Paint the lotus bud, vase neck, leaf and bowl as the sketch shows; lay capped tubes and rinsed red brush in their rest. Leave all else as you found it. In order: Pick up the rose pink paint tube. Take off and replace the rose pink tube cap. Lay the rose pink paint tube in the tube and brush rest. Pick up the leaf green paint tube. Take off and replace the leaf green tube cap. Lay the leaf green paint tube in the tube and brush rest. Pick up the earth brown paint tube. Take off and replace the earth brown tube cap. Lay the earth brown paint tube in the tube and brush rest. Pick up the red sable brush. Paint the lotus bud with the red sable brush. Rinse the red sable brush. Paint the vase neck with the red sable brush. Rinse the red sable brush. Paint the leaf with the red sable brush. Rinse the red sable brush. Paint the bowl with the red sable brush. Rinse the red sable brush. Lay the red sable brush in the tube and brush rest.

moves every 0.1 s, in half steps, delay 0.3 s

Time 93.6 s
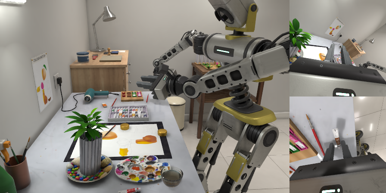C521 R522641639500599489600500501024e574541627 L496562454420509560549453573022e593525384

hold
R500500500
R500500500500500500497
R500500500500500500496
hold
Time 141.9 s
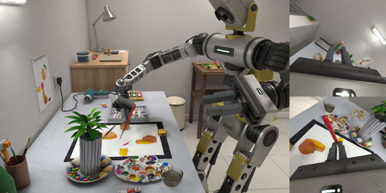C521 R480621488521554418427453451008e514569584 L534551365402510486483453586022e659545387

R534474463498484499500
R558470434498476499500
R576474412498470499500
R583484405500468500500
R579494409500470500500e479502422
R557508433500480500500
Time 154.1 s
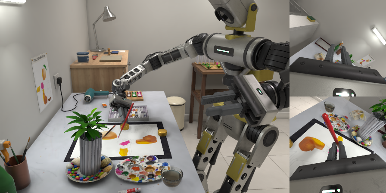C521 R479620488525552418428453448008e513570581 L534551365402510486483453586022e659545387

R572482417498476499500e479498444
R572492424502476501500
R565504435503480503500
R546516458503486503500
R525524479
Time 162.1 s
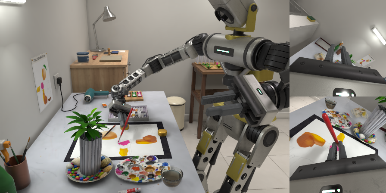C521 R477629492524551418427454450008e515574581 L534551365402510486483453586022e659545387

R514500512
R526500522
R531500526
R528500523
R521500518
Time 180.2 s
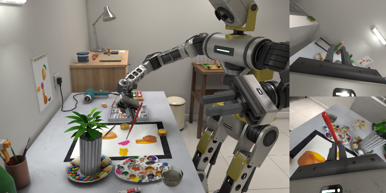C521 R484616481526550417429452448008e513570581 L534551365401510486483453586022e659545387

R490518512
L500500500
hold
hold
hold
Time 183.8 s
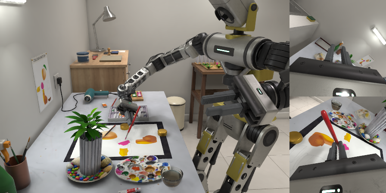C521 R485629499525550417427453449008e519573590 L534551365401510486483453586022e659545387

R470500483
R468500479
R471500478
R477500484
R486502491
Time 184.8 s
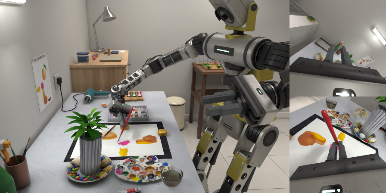C521 R477629494525550417427454449008e515574581 L534551365402510486483453586022e659545387

R520500514
R505500504
R488500495
R476500488
R473500482
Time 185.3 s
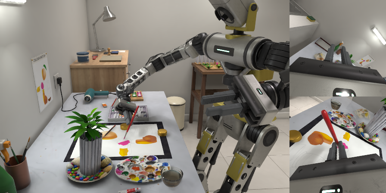C521 R483629499525550417427454449008e518573588 L534551365401510486483453586022e659545387

R477500484
R485500487
R492500494
hold
R500496500
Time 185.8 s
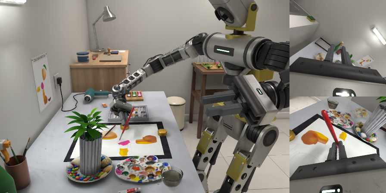C521 R477629495526550417427454449008e515574582 L534551365402510486483453586022e659545387

R500488500
R500470500
R500460500
R500472500
hold
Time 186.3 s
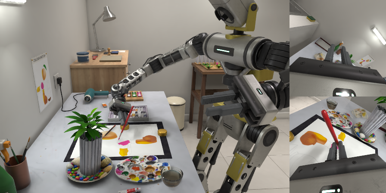C521 R477626495525550417427454449008e515573583 L534551365402510486483453586022e659545387

hold
R509486486498500499500
R524472468
R545474441497498500500
R564480418496494499500
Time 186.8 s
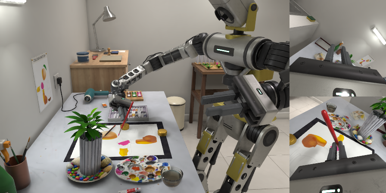C521 R478621494526550417427454450008e515571584 L534551365402510486483453586022e659545387

R574486406497494497500
R573492404498496499500e484504460
R574498406498496499500
R568502413500496500500
R550510435500496500500
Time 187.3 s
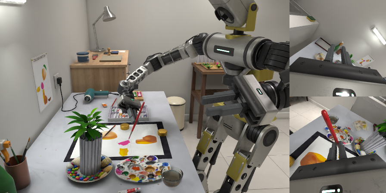C521 R494616472529548417429453448008e512572578 L534551365402510486483453586022e659545387

R529516462
R513512485
R504504495502500501500
hold
hold
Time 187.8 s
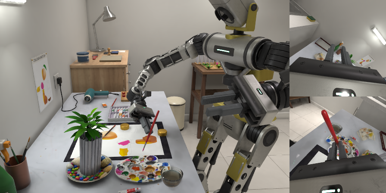C521 R506619457532547418430453446008e510574568 L534551365402510486483453586022e659545387

R497524503
R495548503
R497550500
R500538500
R500520500
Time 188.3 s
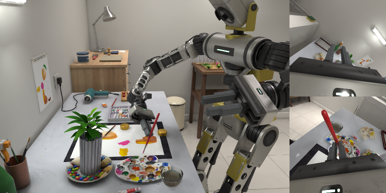C521 R506624457532548418430453446008e512577567 L534551365402510486483453586022e659545387

hold
hold
hold
hold
R497500500
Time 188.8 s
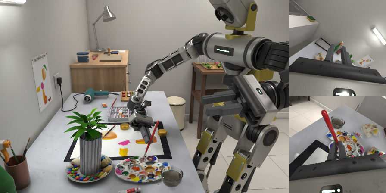C521 R506629457531548418430453446008e513580566 L534551365402510486483453586022e659545387

R498500499
R501500498
R503500500
R503500503
R500500503
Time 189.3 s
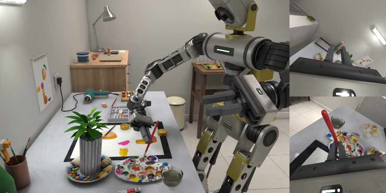C521 R506629457532548418430453446008e513580565 L534551365402510486483453586022e659545387

R497500503
R497500500
R500496497
R501478498
R499462502
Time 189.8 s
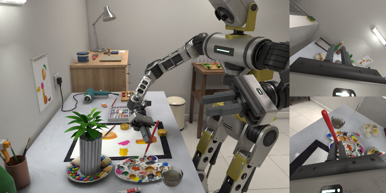C521 R505629457531548418430453446008e513579566 L534551365402510486483453586022e659545387

R491458511498500499500
R479462522497500497500
R457468545494502498500
R435476568494504498500
R423486582496504499500
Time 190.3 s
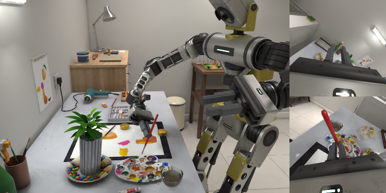C521 R503620459532547418430453446008e511575569 L534551365401510486483453586022e659545387

R422494586498504499500
R427504587503506500500
R436514582506506502500
R455522559506504502500
R475528533
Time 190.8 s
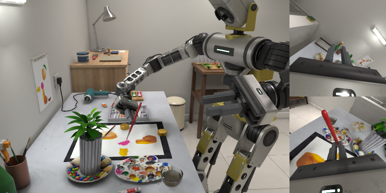C521 R484617481528545415427453451008e514572580 L534551365401510486483453586022e659545387

R490518512502500501500
R496506502502500501500
hold
hold
hold
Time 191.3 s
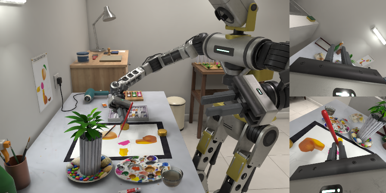C521 R477622490526548416427453450008e514572581 L534551365402510486483453586022e659545387

hold
R501500498
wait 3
R500518500
R501536498
R501536498
R502528501
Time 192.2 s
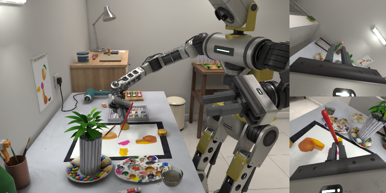C521 R477623490526548416427453450008e514573580 L534551365402510486483453586022e659545387

R506514505
R511504512
R520502520
R530500523
R533500525
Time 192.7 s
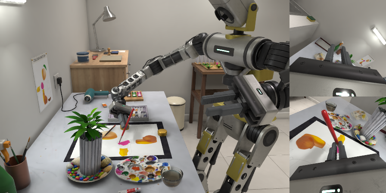C521 R478629491526548416427453450008e515576580 L534551365402510486483453586022e659545387

R532500524
R523500519
R515500513
R502500501
R490500494
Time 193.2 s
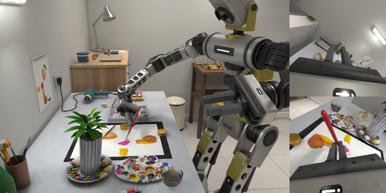C521 R486629497526548416427453450008e519574589 L534551365401510486483453586022e659545387

R476500485
R467500480
R464500478
R468500479
R474500484
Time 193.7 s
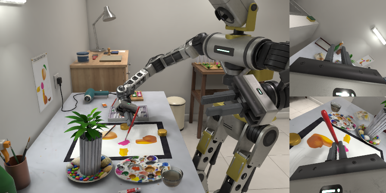C521 R482629495526548416427453450008e518575585 L534551365402510486483453586022e659545387

R482500490
R496502499
R509502508
R520500517
R528500523
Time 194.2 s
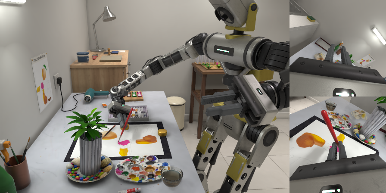C521 R476629491526548416427453450008e515576578 L534551365402510486483453586022e659545387

R529500524
R530500523
R523500516
R514500512
R500500503
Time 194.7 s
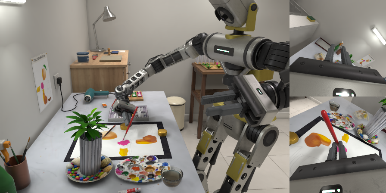C521 R483629497526548416427453450008e519574587 L534551365401510486483453586022e659545387

R490500494
R479500488
R470500483
R467500480
R470500480
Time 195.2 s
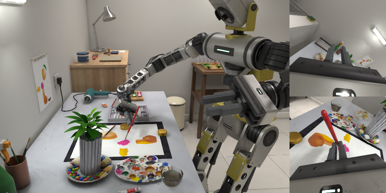C521 R483629497526548416427453450008e518575587 L534551365402510486483453586022e659545387

R477502484
R488500490
R499500502
R512500513
R525500523
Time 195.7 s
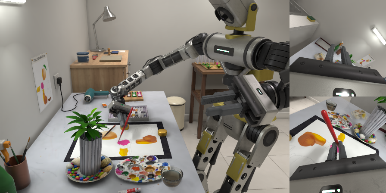C521 R476629493526548416427453450008e515576579 L534551365402510486483453586022e659545387

R531500529
R528500523
R520500514
R505500504
R488500495
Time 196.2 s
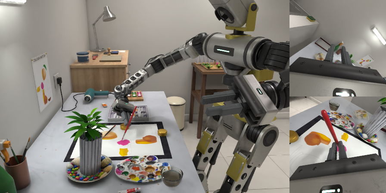C521 R482629498526548416427453450008e518574587 L534551365401510486483453586022e659545387

R476500488
R472500484
R477500484
R486500486
R495502493
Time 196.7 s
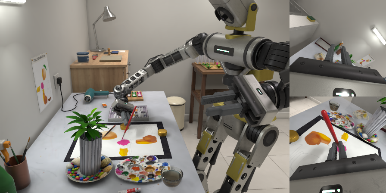C521 R479629497526548416427453450008e517575583 L534551365402510486483453586022e659545387

R503502500
R506500502
R506500502
R504500501
hold
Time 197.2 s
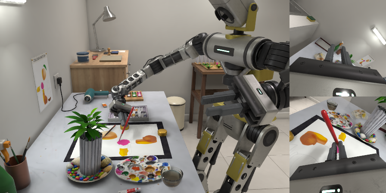C521 R477629495526548416427453450008e516575582 L534551365402510486483453586022e659545387

R502494501
R500486500
R500470500
R500460500
R500472500
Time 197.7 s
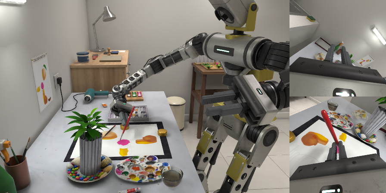C521 R478628495526548416427453450008e516575583 L534551365402510486483453586022e659545387

hold
hold
R504486485500498500500
R511472465501496498500
R527472434503492500500
